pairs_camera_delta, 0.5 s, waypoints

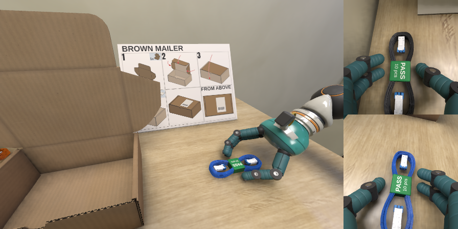R 160 115 303, -78 60 16, -34 -63 70, 46, tips 0 -31 145, 12 31 147, -12 31 147. L -305 -41 573, 59 51 62, 25 62 -75, 45, tips 0 30 145, 12 -32 147, -12 -32 147. Base. Head 20 30. Camera 271, 0 -87 -50

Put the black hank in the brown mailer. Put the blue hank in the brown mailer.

R: position x=+0 y=-1 z=+0 rotation rx=-0.1 ry=+0.1 rz=-0.1 grip=-23 thumb thumb_x=+0 thumb_y=+11 thumb_z=+0 index index_x=+0 index_y=-12 index_z=+0 middle middle_x=+0 middle_y=-12 middle_z=+0 | L: position x=+0 y=+1 z=-1 rotation rx=+0.0 ry=-0.3 rz=+0.4 grip=-23 thumb thumb_x=+0 thumb_y=-11 thumb_z=+1 index index_x=+0 index_y=+12 index_z=+0 middle middle_x=+0 middle_y=+12 middle_z=+0 | base forward=+0 left=+0 turn_left=+0.0
